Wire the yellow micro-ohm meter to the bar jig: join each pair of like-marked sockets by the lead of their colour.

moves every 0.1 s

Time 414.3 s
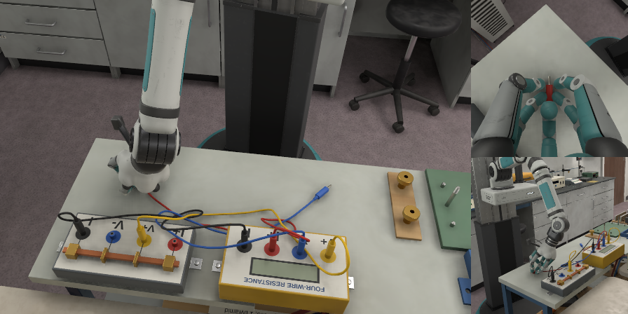C548 R451681394468587538590540483023t500474646i525492647m508509646r512483593l489496646e491544426

Rl507506495
hold
hold
hold
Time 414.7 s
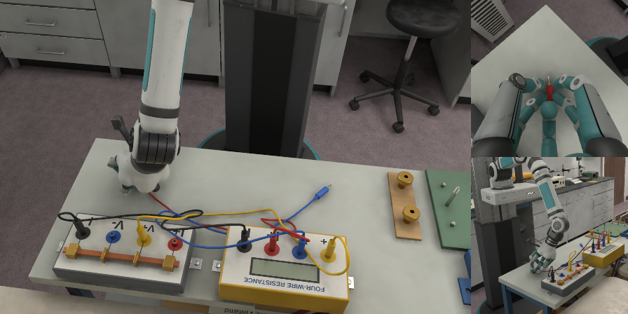C548 R451681394468587538590540483024t500474646i525492647m508510646r512483593l489497645e491544426

hold
hold
Rm488485489l517505489
hold
Rl517506489
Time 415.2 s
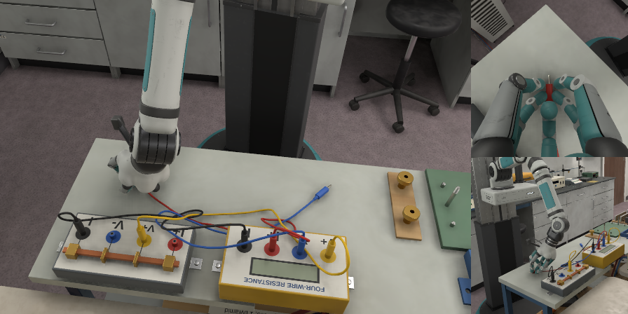C548 R451681394468587538590540483023t500474646i525492647m509507645r512483593l491494645e491544426

Rm488489490l515509490
hold
hold
hold
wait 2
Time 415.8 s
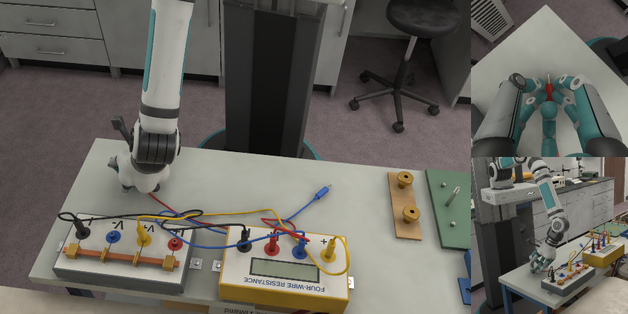C548 R451681394468587538590540483023t500474646i525492647m509506645r512483593l491494645e491544426

R494487508498502500500
R489475514496504500500
R486464517492506499500
R487460515489508499500
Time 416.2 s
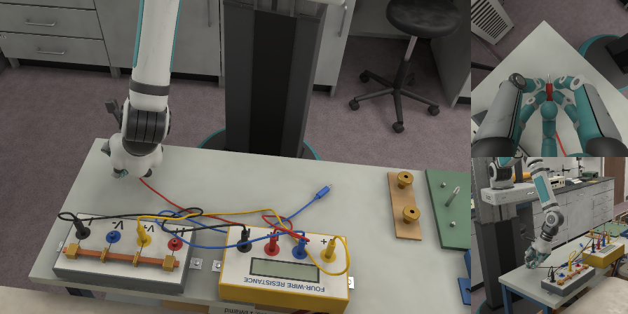C548 R447672398470589535589539476023t500474646i525492647m509506645r512483593l491494645e489533432

R494462506485508499500
R502469497483506499500
R507476490482505499500
R510480486482504499500
